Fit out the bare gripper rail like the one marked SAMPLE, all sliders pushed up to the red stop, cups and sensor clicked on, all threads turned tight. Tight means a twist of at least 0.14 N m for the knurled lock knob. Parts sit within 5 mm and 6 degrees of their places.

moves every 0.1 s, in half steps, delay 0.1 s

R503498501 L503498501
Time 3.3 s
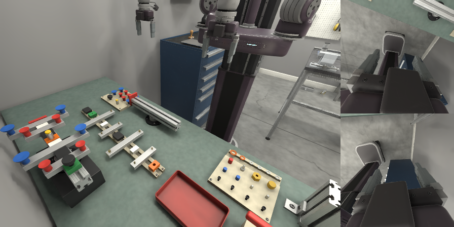C537 R465551512500600501416500554094e510442500 L549550407501600500416501554094e592441424

R503502501 L503502501
R503514501e500516500 L503514501e500516500
R502528499e500532500 L502530499e500532500
R503542498e500544500 L502542499e500544500
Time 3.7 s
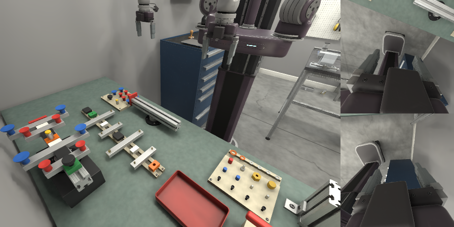C537 R465554512500600500416500554094e510445500 L549554407501600500416501554094e591444424

R502550499e494548501 L502552499e495548499
R503550501e494548501 L503552501e495548499
R503542501e498544501 L503544501e498544501
R503540501e500542500 L503540501e500542500
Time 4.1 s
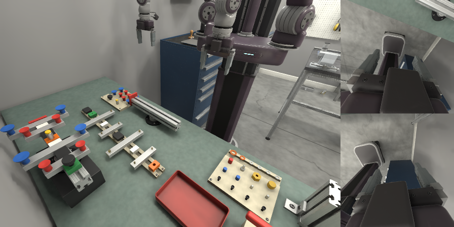C537 R465565512500600500416500554094e509455500 L549565407501600500416501554094e591454423

R503538501e500542500 L504538500e500540500
R502538499e500542500 L504540500e500540500
R502540499e500542500 L503542501e500542500
R503540501e500542500 L503540501e501542502
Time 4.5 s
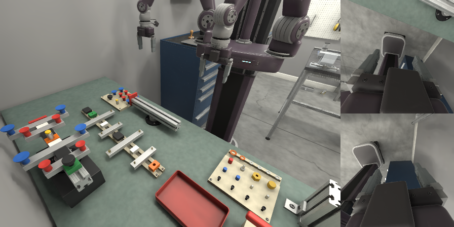C537 R465574512500600500416500554094e509464500 L549574407501600500416501554094e591463423

R503534501e503540501 L502534499e504540502
R503522501e508532498 L503524501e507534503
R504510500 L503510501
hold
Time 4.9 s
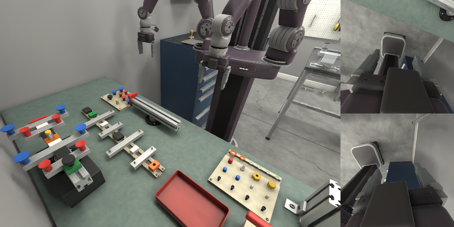C537 R465580512500600501416500554094e511471500 L549579407501600500416501554094e592470424

R502498499
hold
hold
B501500500
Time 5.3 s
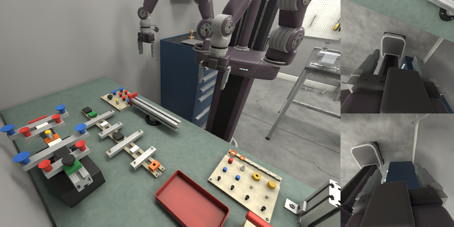C537 R465580512500600501416500554094e510470500 L549579407501600500416501554094e592469424

B507499497
L502500499 B518496493
B532493488
B544490484
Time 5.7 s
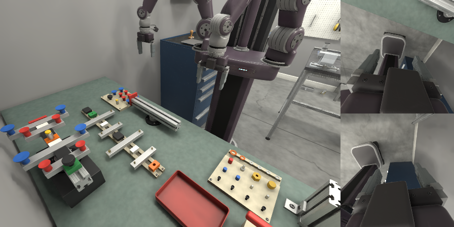C537 R461579510500600500417500556094e506470497 L543578404500600500417501556094e585470419

B553488480
B558486478
B562486476
B561486476
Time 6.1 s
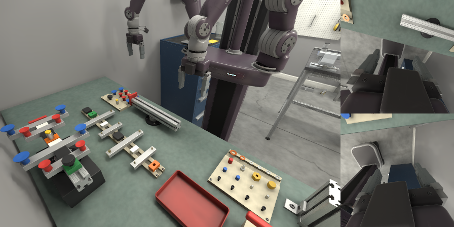C537 R444580501500600500421500561094e489470486 L519579389501600500421501561094e563470403

B557487478
B550489481
B541491485
B528494489
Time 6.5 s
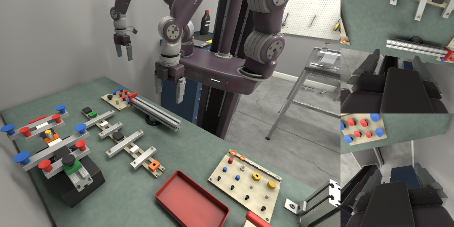C537 R431580494501600501424500565094e476470478 L500579379501600500424501565094e547470392

B516497494
hold
hold
hold
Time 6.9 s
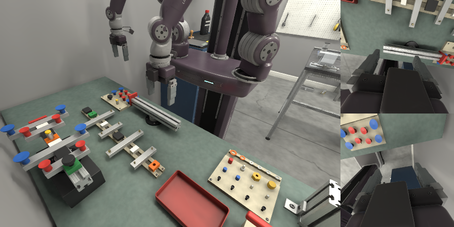C537 R428580493500600500425500566094e471470475 L495579377501600500425501566094e540469387

hold
hold
hold
hold
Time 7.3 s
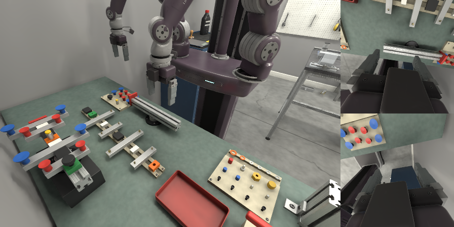C537 R427580493500600501425500566094e471470475 L494579377501600500425501566094e539470387

hold
R502492485500500500460 L515498491
R498488466500500500460 L531496477
R497490437500500500460 L556496457
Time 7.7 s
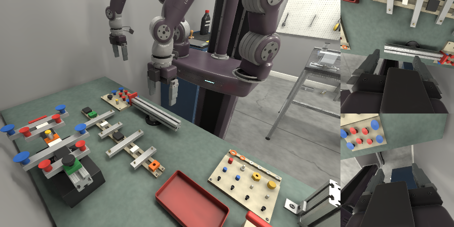C537 R427579490501600501425500566054e471470473 L497579375501600500425501566094e541469386

R496494411500500500481 L576494443
R494504396 L588494436
R493512395 L591492434
R492522393 L593492433
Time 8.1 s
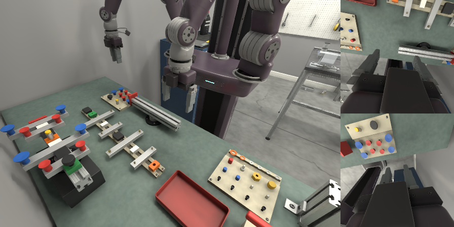C537 R425580469501600501425500566035e470469463 L514578362500600501425499566094e552465381

R491528396 L591492434
R492532397 L592492431
R492534397 L592492431
R494538396 L594494432496500498500
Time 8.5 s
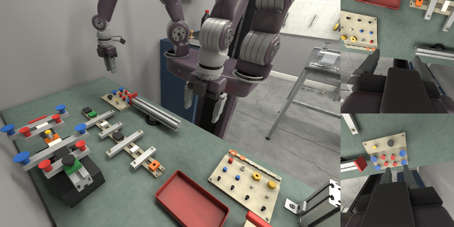C537 R423586447501600501425500566035e465474452 L533576348500600501425499566094e562463377

R493540399498498501500 L593494433
R492540400 L593492433498500497500
R492542400 L593492433
R493544399 L593492433
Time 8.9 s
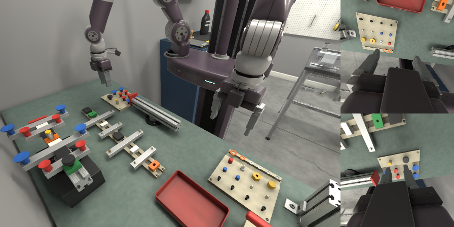C537 R421595426501600502424499565035e459482439 L552575334500600501425499566094e570462372

R494546401 L591492434
R493546402 L583492441
R492546405 L571494451
R492542416 L549496466
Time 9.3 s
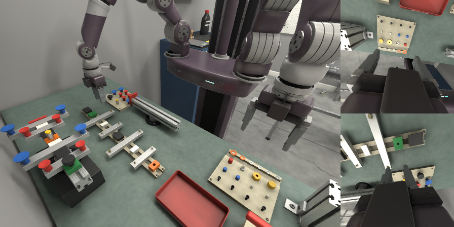C537 R419605405501600502424499566035e455493426 L568574321500600501425499566094e576463366

R493536430 L532496479
R495524452 L515496491
R497514472
R499506487
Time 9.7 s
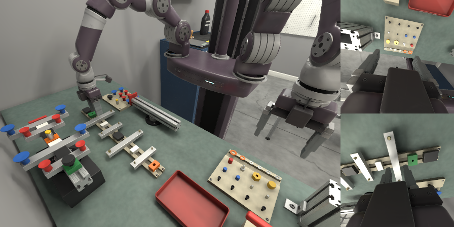C537 R417611394500600501424499565035e454500419 L572573318500600500425500566094e577464364

hold
hold
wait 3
R502498503
hold
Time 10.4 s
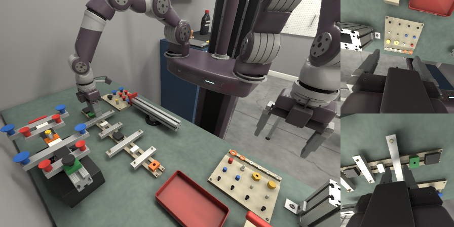C537 R417611393500600501424500565035e454500418 L572573318501600500425500566094e577464364

hold
hold
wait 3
R501510502
R503522501
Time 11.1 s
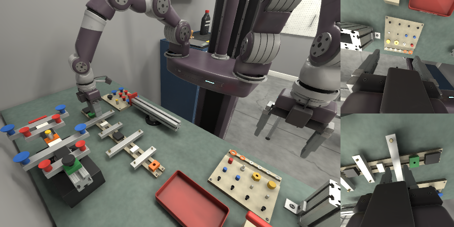C537 R417612393500600501424500565035e454501418 L572573318501600500425500566094e577464364

R503530501 L501498502
R501530502
R501526502
R501516502
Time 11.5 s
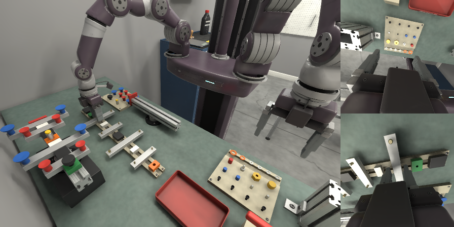C537 R418619393500600501424500565035e452506417 L572573318501600500425500566094e577464364

R501510502
hold
R500500500
R500500500500498500465
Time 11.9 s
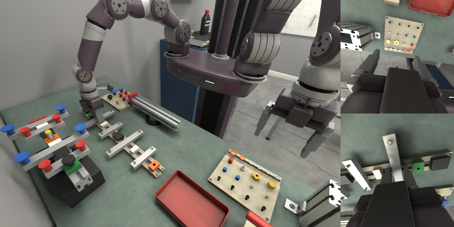C537 R418620393500600501424500565035e452507417 L572573318501600500425500566094e577464364

hold
R501498502
hold
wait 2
R501482502
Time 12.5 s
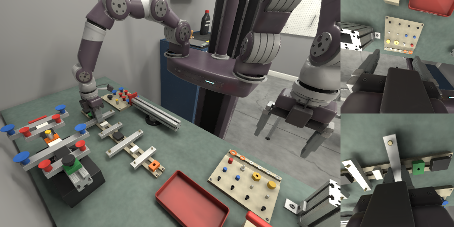C537 R418620393500600501424500565023e452507417 L572573318501600500425500566094e577464364

R505468501
R524460497
R546460491
R573460486
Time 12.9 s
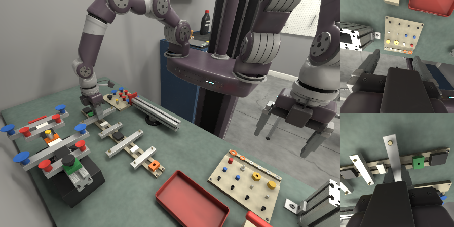C537 R421614392500600501424500565023e454502417 L572573318501600500425500566094e577464365

R595462480
R604466480
R607472480
R609478479
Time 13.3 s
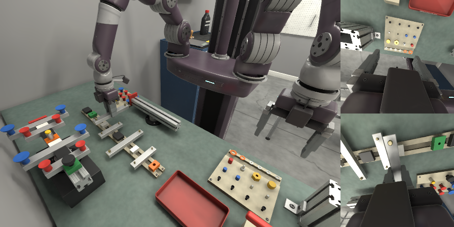C537 R443607387499600501424499565023e469490414 L572573318501600500425500566094e577464364

R610482478
R609484479
R609484479
R610488478
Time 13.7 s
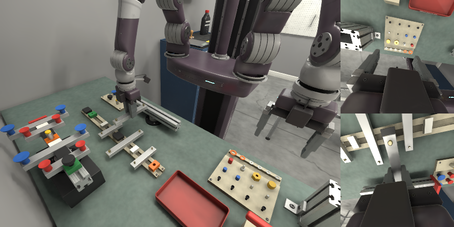C537 R466603382499600501424499565023e483484410 L572573318501600500425500566094e577464364

R610490478
R610492478
R610494478
R610496478
